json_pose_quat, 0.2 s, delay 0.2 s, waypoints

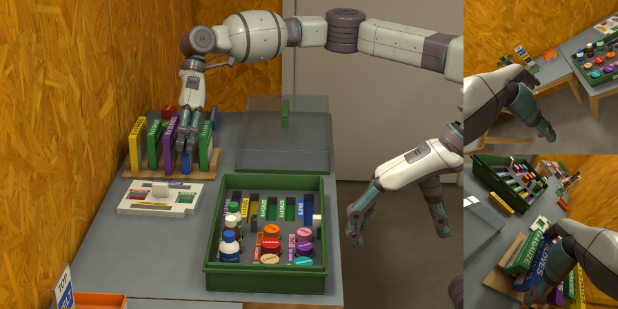R 894 -307 91, 17 -2 -98, 12 99 0, 119, tips 22 -26 144, 30 140 148, 6 140 150. L 543 500 273, 0 0 -100, -100 0 0, 119, tips 21 14 152, 30 -130 154, 6 -130 154. Base. Camera 847 1506 913, -3 -90 -44, -100 5 -2
{"right": {"position": [0.894, -0.307, 0.091], "rotation": [0.087, 0.062, 0.994, -0.005], "gripper": 0.119, "thumb": [0.022, -0.026, 0.144], "index": [0.030, 0.140, 0.148], "middle": [0.006, 0.140, 0.150]}, "left": {"position": [0.543, 0.500, 0.273], "rotation": [0.000, 0.707, -0.707, 0.000], "gripper": 0.119, "thumb": [0.021, 0.014, 0.152], "index": [0.030, -0.130, 0.154], "middle": [0.006, -0.130, 0.154]}, "base": [0.000, 0.000, 0.000]}

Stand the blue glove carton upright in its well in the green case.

{"right": {"position": [0.894, -0.307, 0.090], "rotation": [0.087, 0.064, 0.994, -0.005], "thumb": [0.021, -0.024, 0.145], "index": [0.029, 0.135, 0.150], "middle": [0.006, 0.135, 0.151]}, "left": {"position": [0.544, 0.499, 0.273]}}
